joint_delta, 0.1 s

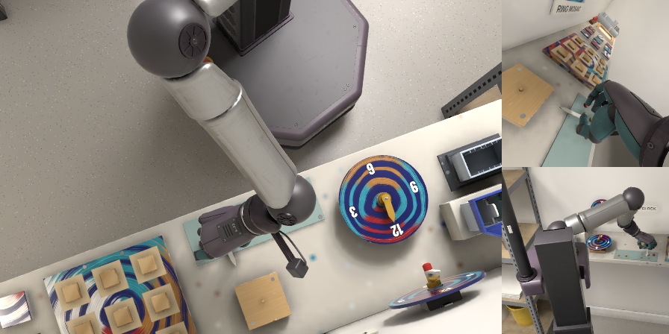R joints 76 77 42 93 64 -65 -45, 367 -438 35, -1 -6 -100, -25 -97 6, 10, tips 17 29 106, 17 65 108, 6 43 74, -10 40 66, -21 39 60. Torso joints 859. Base. Camera 411 -420 1320, -10 8 -99, 61 79 1

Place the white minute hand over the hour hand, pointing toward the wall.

R499503499499498500502499t500499500i500499500m500500500r500500500l500500500 B500500500
